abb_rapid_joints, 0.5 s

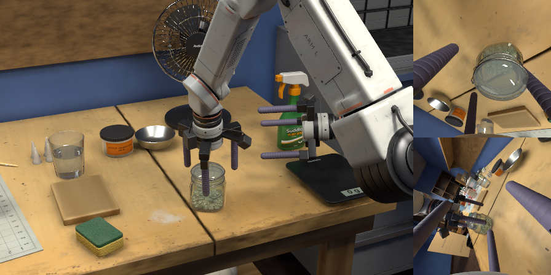R joints 86 30 71 105 139 -24 -33, 638 168 137, 48 87 -10, 86 -49 -17, 116. L joints 145 14 -7 109 11 -30 -129, 603 330 66, 18 -11 -98, -85 48 -21, 116. Torso joints 632. Camera -535 812 746, 83 -35 -43, -39 -92 0
T_ROB_R: MoveAbsJ [86.2,29.5,71.1,105.0,139.0,-23.9,-32.6], vmax, fine, tool0;
T_ROB_R: g_MoveTo 116.0;
T_ROB_L: MoveAbsJ [145.3,13.8,-6.9,108.7,10.6,-29.8,-128.9], vmax, fine, tool0;
T_ROB_L: g_MoveTo 115.6;
Set_torso [631.8];

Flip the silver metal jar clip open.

T_ROB_R: MoveAbsJ [81.9,20.5,70.7,96.7,137.2,-28.5,-33.7], vmax, fine, tool0;
T_ROB_L: MoveAbsJ [153.6,11.6,-8.7,109.0,13.6,-39.5,-125.6], vmax, fine, tool0;
T_ROB_L: g_MoveTo 75.6;
